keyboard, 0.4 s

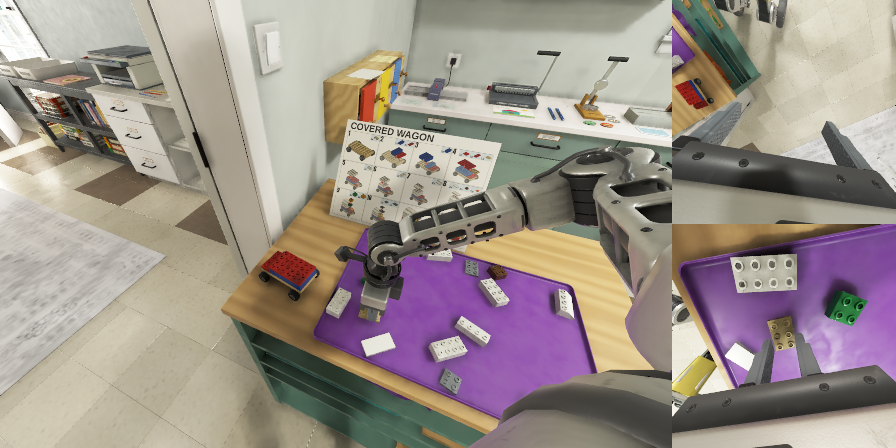R 84 527 305, 0 100 0, 32 0 95, 29. L -395 138 90, 0 100 0, -91 0 -41, 110. Base. Head -24 42. Camera 560, 0 67 74, 100 0 0

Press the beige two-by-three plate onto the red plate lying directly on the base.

R> f8
